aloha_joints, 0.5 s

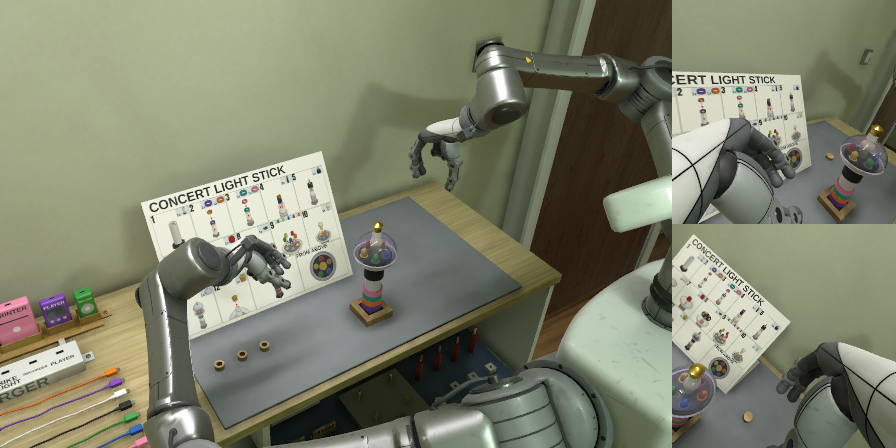R joints 98 64 -69 107 -100 80 -119, 588 -125 325, 0 0 -100, 100 10 0, 57, tips 13 14 134, 26 87 136, 7 87 135, -11 44 71. L joints 41 61 -27 86 -69 63 -172, 622 216 215, -29 -65 -71, -91 41 0, 29, tips 15 -28 134, 26 -73 135, 6 -73 135, -11 -44 71. Torso joints 648. Base. Camera -137 686 986, 64 -50 -59, -60 -80 3
[0.724, 1.059, -0.476, 1.503, -1.204, 1.104, -3.003, 0.28, 0.015, -0.028, 0.134, 0.026, -0.073, 0.135, 0.006, -0.073, 0.135, -0.011, -0.044, 0.071, 1.714, 1.122, -1.197, 1.873, -1.752, 1.397, -2.071, 0.55, 0.013, 0.014, 0.134, 0.026, 0.087, 0.136, 0.007, 0.087, 0.135, -0.011, 0.044, 0.071, 0.648, 0.000, 0.000, 0.000]

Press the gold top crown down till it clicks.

done
